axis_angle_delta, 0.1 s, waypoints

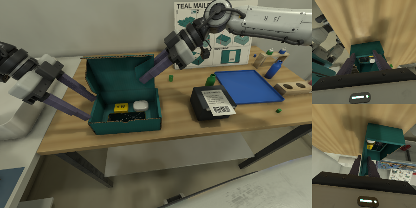R 500 -90 136, 15 75 -64, -98 20 0, 25. L 466 107 83, -11 -51 -86, 98 -21 0, 70. Base. Head -17 49. Camera 143 -23 403, 63 -19 -75, -29 -96 0

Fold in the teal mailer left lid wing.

right position: 0.0 0.0 0.0; rotation: 0.48 0.87 0.12 0.1; gripper: 4.8
left position: -0.1 0.1 -1.1; rotation: 0.80 0.60 0.00 1.7; gripper: 7.0
base: 0.0 0.0 0.0
